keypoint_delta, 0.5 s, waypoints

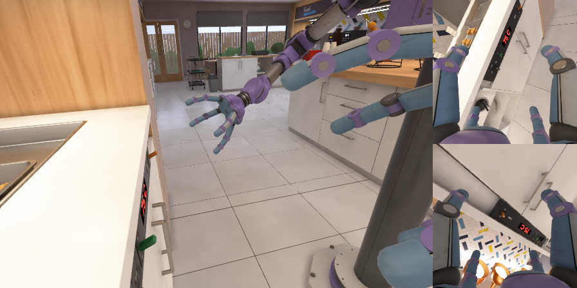R -55 267 748, -78 39 -49, 48 -13 -87, 195, tips 0 -110 179, 109 0 179, 0 109 179, -109 0 179. L 142 112 186, -73 63 28, 32 -4 95, 195, tips 0 110 179, 110 0 179, 0 -110 179, -110 0 179. Camera 1144, -1 41 91, 100 4 0

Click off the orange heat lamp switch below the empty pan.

R467523400560547581475591542i500500500r500500500 L500500500
